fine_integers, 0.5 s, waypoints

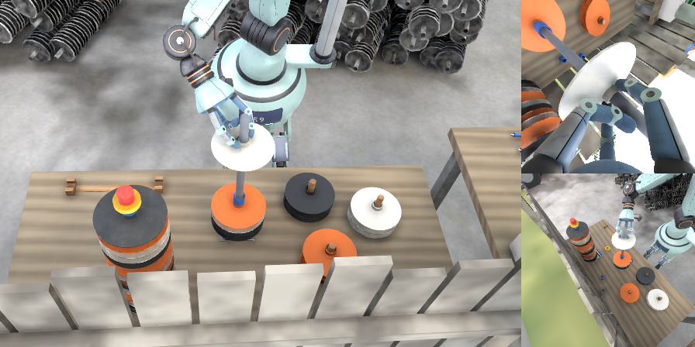R 433 -104 400, 59 53 -61, 47 40 79, 34, tips 0 28 103, 21 8 149, -22 10 149. Base. Camera 1224 -177 1335, -59 10 -80, 7 99 7
43345,-10383,40038,10545,23164,11448,3383,0,2814,10250,2141,843,14909,-2157,957,14942,0,0,0

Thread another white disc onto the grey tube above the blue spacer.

43264,-10407,28371,10549,23168,11442,1912,0,2847,10168,1000,674,14594,-1068,774,14618,0,-3,0
